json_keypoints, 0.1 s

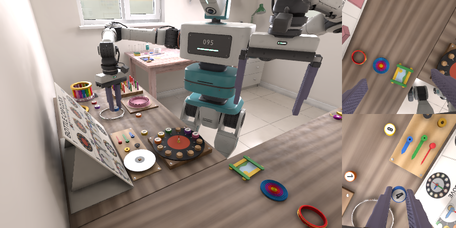R 454 -313 115, 0 -1 -100, 99 -16 0, 28. L 520 300 316, 0 0 -100, 9 -100 0, 128. Base. Camera 1030 315 537, -76 -43 -49, -50 87 1
{"right": {"points": [453.4, -312.1, 234.9, 430.0, -309.1, 114.8, 477.6, -316.7, 115.1]}, "left": {"points": [520.4, 300.3, 436.0, 526.8, 226.7, 315.9, 513.7, 374.1, 316.1]}, "base": [0.0, 0.0, 0.000]}

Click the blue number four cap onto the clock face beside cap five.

{"right": {"points": [433.7, -253.1, 233.9, 415.7, -246.1, 114.0, 450.6, -260.3, 113.9]}, "left": {"points": [520.5, 300.3, 435.8, 527.0, 226.6, 315.7, 513.9, 374.1, 315.8]}, "base": [-0.3, 0.0, 0.000]}
